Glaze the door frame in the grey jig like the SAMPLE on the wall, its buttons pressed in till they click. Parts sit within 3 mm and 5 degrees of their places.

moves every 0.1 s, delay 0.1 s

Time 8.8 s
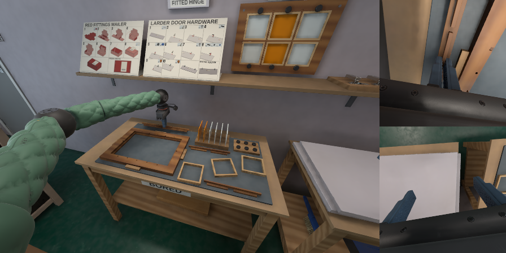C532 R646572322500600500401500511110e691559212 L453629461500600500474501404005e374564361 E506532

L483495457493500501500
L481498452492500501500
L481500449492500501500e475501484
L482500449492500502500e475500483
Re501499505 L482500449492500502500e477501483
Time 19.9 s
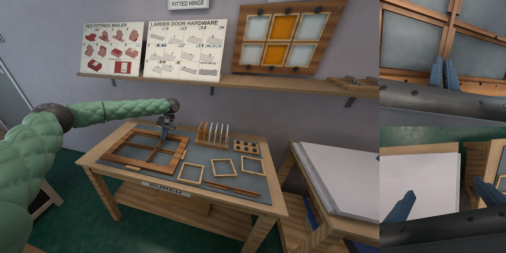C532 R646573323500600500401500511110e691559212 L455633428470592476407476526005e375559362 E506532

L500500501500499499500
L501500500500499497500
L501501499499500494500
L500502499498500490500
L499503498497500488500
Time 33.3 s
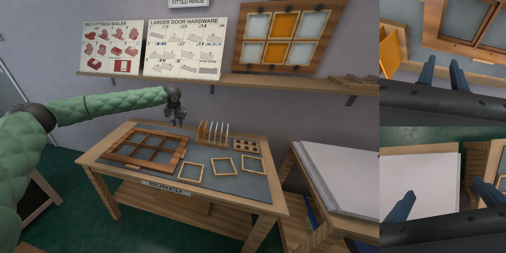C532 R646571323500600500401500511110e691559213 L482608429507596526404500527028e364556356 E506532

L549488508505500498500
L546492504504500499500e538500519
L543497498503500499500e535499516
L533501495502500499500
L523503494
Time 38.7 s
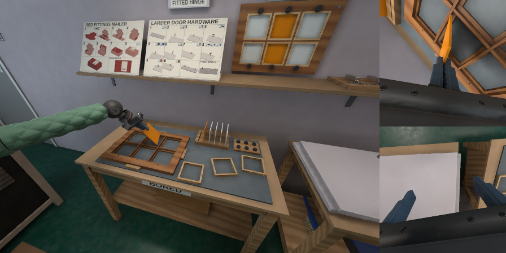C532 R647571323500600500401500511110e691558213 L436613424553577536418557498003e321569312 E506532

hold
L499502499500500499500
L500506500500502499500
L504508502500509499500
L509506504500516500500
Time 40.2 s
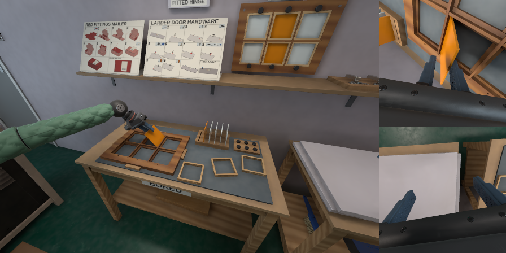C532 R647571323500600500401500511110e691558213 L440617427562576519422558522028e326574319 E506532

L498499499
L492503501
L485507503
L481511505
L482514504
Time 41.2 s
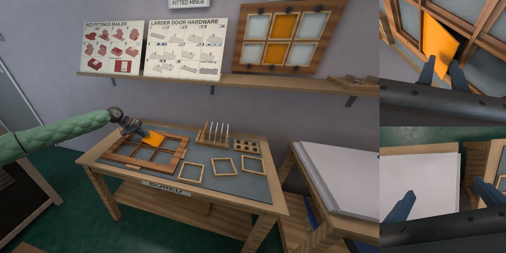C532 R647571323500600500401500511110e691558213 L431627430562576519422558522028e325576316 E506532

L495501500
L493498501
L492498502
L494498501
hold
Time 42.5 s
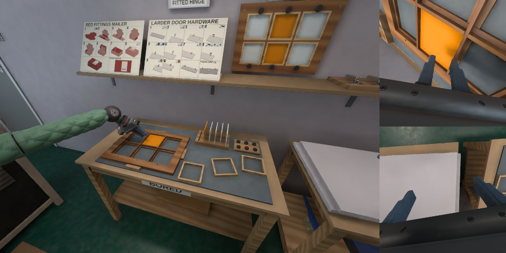C532 R647571323500600500401500511110e691558213 L429625430562576519421558522028e324575315 E506532

L537480500502500508500e518492527
L546485500502500510500e524491534
L548488500503500511500e527491536
L549488500503500511500
L549487500503500511500
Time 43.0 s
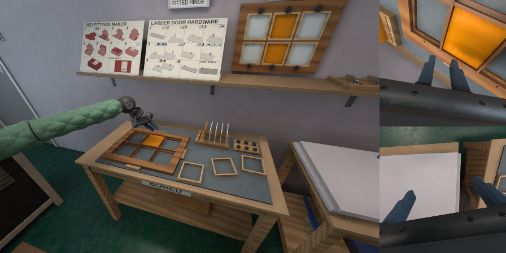C532 R647571323500600500401500511110e691558213 L448615431550584522414545524028e333571328 E506532

L549488500503500510500
L549488500504500510500e541490539
L548489500503500511500e543487538
L548488500503500511500e547487538
L548488501503500510500e549488536
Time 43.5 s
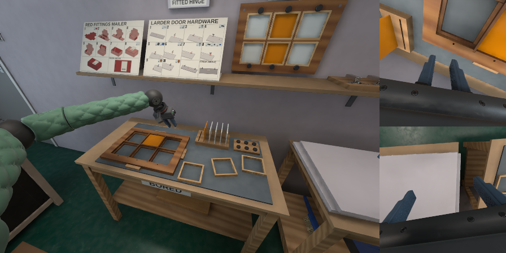C532 R646571323500600500401500511110e691558213 L474610431532591526407526526028e351565347 E506532

L547488501503500510500e550488533
L548487500503500510500e553484532
L548490498503500510500
L548493497503500509500
L546497494502500506500
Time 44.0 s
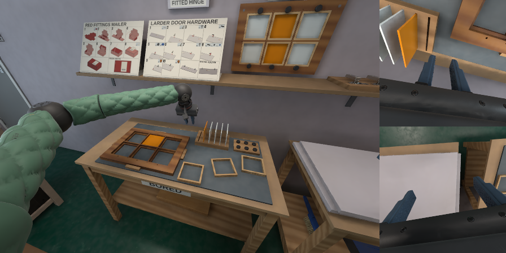C532 R646572323500600500401500511110e691558213 L500605431515594531404506527028e377557363 E506532

L537501492e540497515
L527503493e527501510
L516502495501500500500
L508501496
hold
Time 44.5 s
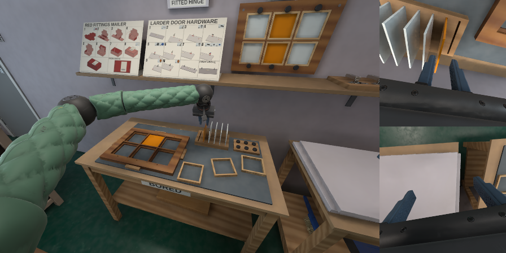C532 R646572323500600500401500511110e690558213 L518605429509594533404500527028e393555370 E506532

hold
hold
L501509503
L502518507
L502520507
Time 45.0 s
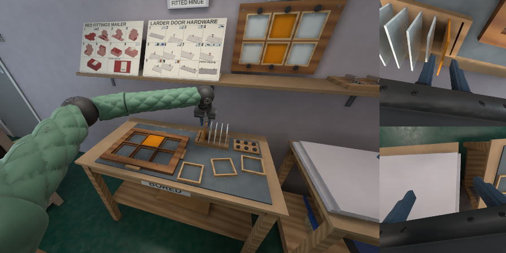C532 R646572323500600500401500511110e691558213 L519609429509594533404500527028e394556370 E506532

L501514505500501500500
L500507502
L500501500500500500500
hold
hold
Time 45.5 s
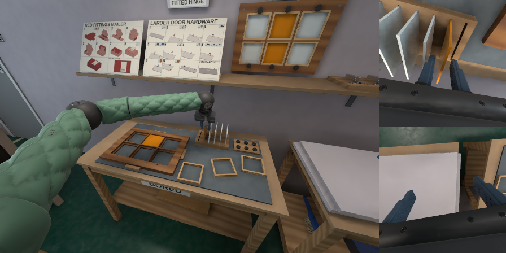C532 R646572323500600500401500511110e691558213 L520614431509594533404500527028e396560371 E506532

L499498499500500500472
hold
hold
hold
L499497499
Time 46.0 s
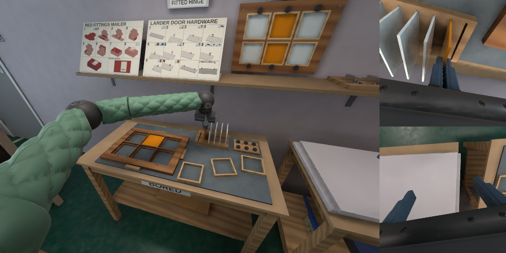C532 R646572323500600500401500511110e690558213 L520614431509594533404500527003e396560371 E506532

L499491499
L499484499
L499477499e505489502
L496474498500500499500
L484477493500499497500
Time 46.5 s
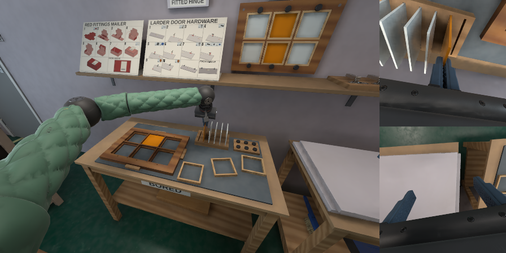C532 R646571323500600500401500511110e691558213 L520607431509594533404500527003e396556371 E506532

L470483488499497494500
L456492484499496492500e454508482
L450499481499496491500e448511477
L449503480498496490500e445515472
L449504480498495490500e446514469
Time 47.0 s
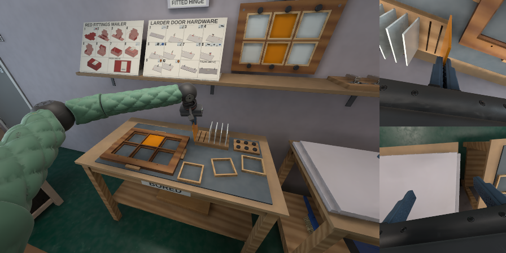C532 R646571323500600500401500511110e691558213 L501602424519593532403512521003e376557363 E506532

L449503480498495490500
L448503480499496491500
L449501480499496491500
L448503479498495490500e451509455
L447503480498495490500e453506452
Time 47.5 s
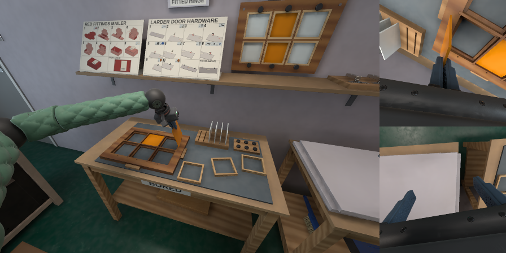C532 R646571323500600500401500511110e691558213 L474604413532589532405530513003e346563343 E506532

L448502480499496490500e457505450
L448504480499496490500e460504448
L449503481499496490500e462500446
L449503481499495490500
L449502480499495491500
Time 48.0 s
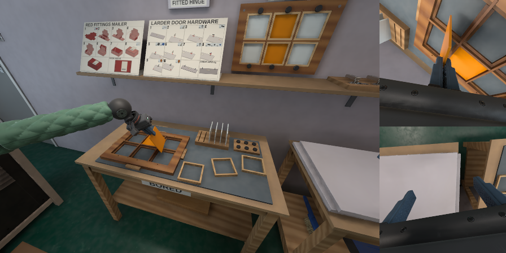C532 R647571323500600500401500511110e691558213 L447606404546582534412547504003e322565314 E506532

L454505482498496492500
L461508485499497493500
L477511492500498495500
L489513496
L497509499
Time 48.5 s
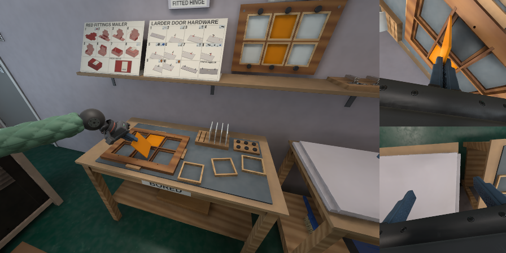C532 R647571323500600500401500511110e692558214 L428611397553577536418558498003e310563289 E506532

hold
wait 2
L500498499
hold
L501499499
hold
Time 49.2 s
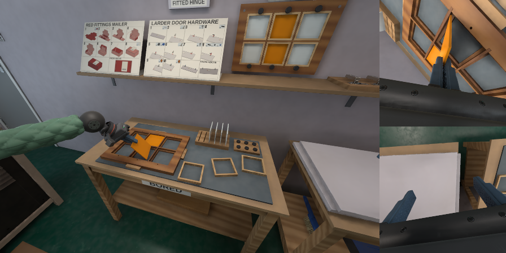C532 R647571323500600500401500511110e692558213 L428613397553577536418557498003e309564288 E506532

hold
hold
L500503500499501500500
L501507502499503500500
L505508504500509499500
L508505504500515499500
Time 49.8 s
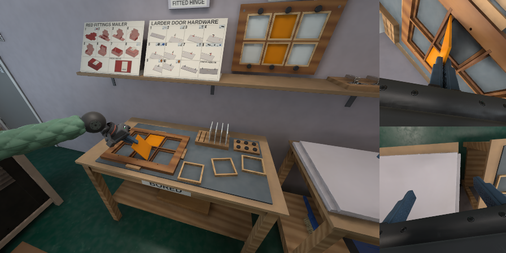C532 R647571323500600500401500511110e692558214 L428614397554577534418557499003e310564290 E506532

L510503504500519500500
L510502504500519500500
L507500502500511500500e508502517
hold
L500499499500500500500
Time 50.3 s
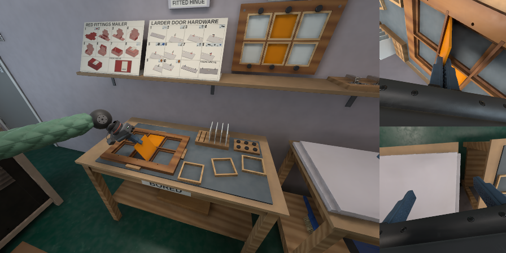C532 R647571323500600500401500511110e692558213 L433617399561577518421558522003e313567297 E506532

hold
L500500499
L501500499500500499525
hold
hold
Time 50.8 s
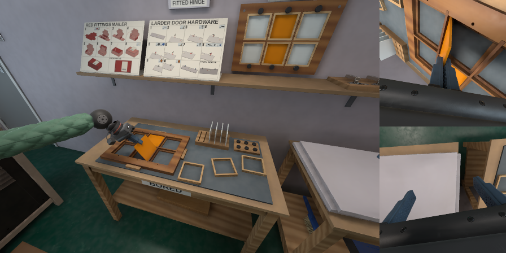C532 R647571323500600500401500511110e692558213 L433617399561577518421558522005e313567298 E506532

L500499499
L498499500500500500500
L491502501
L485507503
L482511504
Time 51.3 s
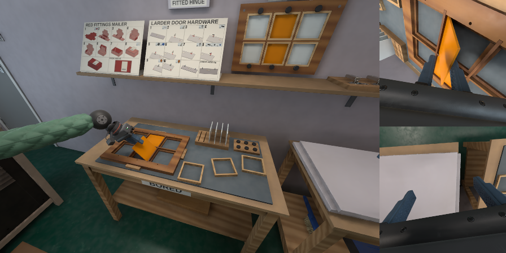C532 R647571323500600500401500511110e691558213 L431618400561577518421558522028e313567297 E506532

L483513504
L487515503
L491515502
L495514500
L497512500
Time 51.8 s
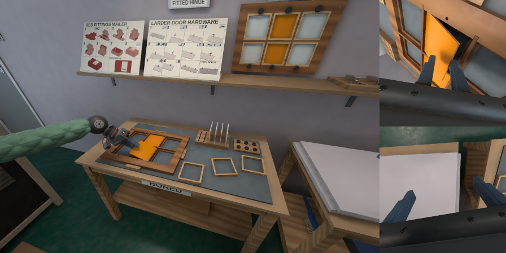C532 R647571323500600500401500511110e692558213 L424626402562577518422558522028e312568295 E506532

L496507500
L495501501
L492499501
L490498502
L494499501
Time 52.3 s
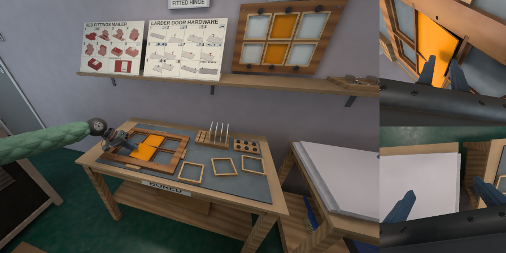C532 R647571323500600500401500511110e691558213 L421629403562577518422558522028e312569294 E506532

hold
hold
L500498499
L499496499
L499489499
L502480500
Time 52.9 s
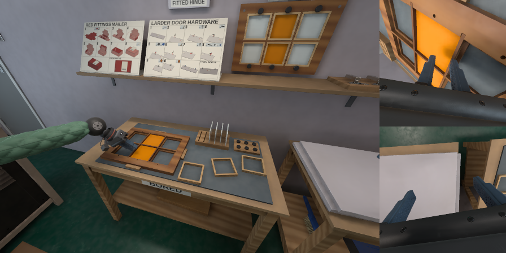C532 R647571323500600500401500511110e692558213 L421628403562577518421558522028e312569293 E506532

L513474503501500502500
L526474507501500505500e511497526
L539480511502500507500
L548486514503500509500
L551490513503500509500
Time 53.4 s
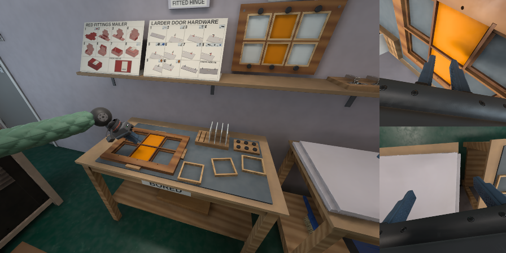C532 R647571323500600500401500511110e692558214 L431617406557580519418553523028e315567302 E506532

L552489514503500509500
L551490513503500509500e537498553
L551489514503500509500e540494553
L550489514503500509500
L550490513503500509500
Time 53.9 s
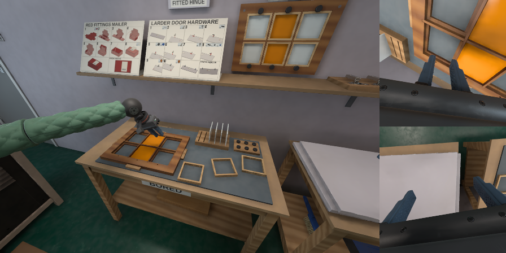C532 R647571323500600500401500511110e691558213 L458613413542588523410537525028e332567328 E506532

L550489514503500509500
L550489514503500509500e550490545
L550489513503500509500e553486543
L550488513503500509500
L549489514503500509500
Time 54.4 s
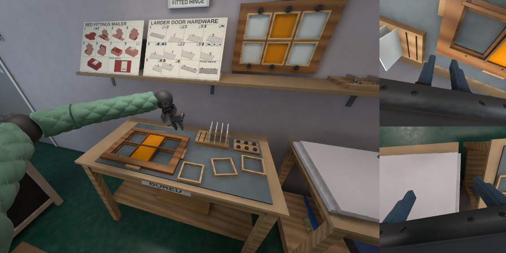C532 R646571323500600500401500511110e691558213 L488607422526593528405518527028e362560355 E506532

L551489514503500509500
L551490512503500509500e564487532
L550493507503500508500e560487526
L546497502503500505500e552495520
L540502497e544502515
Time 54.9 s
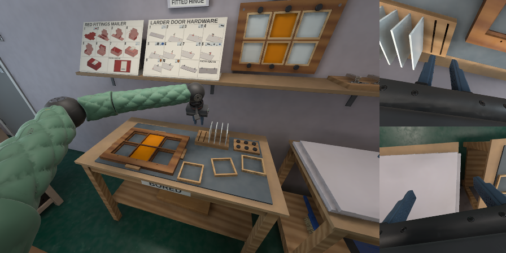C532 R646571323500600500401500511110e691558213 L512603428512594532404503527028e387554368 E506532

L528503495e532503510
L517503495500500500500
L508501496
hold
hold
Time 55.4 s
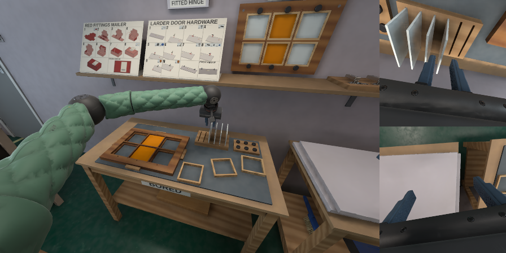C532 R646572323500600500401500511110e690558213 L526606426509594532404500527028e400555372 E506532

hold
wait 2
L498498499
hold
L498499499
hold
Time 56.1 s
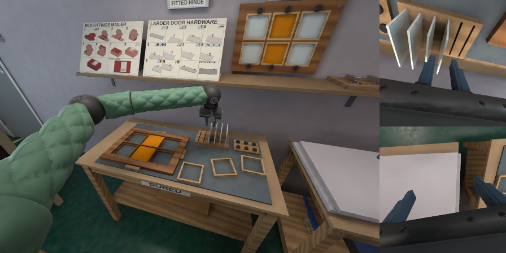C532 R646572323500600500401500511110e690558213 L526606426510594533404500527028e400555372 E506532

hold
L501508502
L502518506501500500500
L502520507
L501514506
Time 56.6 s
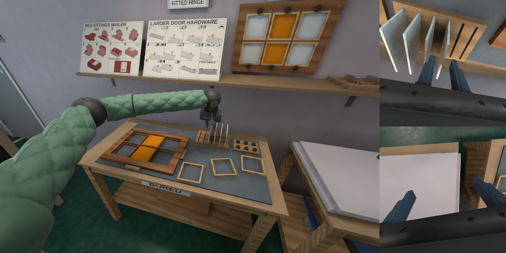C532 R646572323500600500401500511110e690558213 L527611428509594533404500527028e401558372 E506532

L500507502500499500500
hold
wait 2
L499498499500500500472
hold
hold
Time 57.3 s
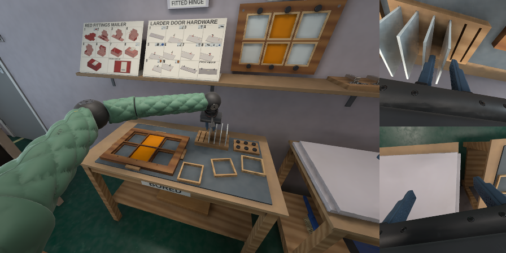C532 R646572323500600500401500511110e690558213 L527614429509594533404500526028e402560372 E506532

hold
hold
hold
L499497499
L499491499
Re501498503 L499484500e505492501
